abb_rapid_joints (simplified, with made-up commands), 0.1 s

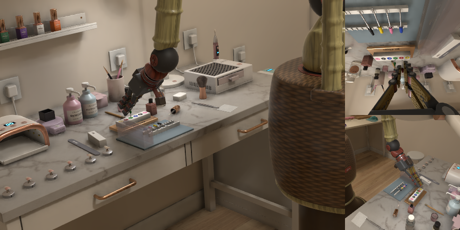R joints -14 38 29 102 32 -38 -7, 696 68 79, 72 -16 -68, 23 97 0, 7. Torso joints 263. Camera -447 1439 676, 54 -77 -34, -83 -55 -7
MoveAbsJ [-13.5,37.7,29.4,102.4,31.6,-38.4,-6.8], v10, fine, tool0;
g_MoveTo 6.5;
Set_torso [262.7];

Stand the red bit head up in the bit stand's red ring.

MoveAbsJ [-13.8,38.0,29.5,102.4,32.4,-39.2,-7.2], v20, fine, tool0;
g_MoveTo 7.3;
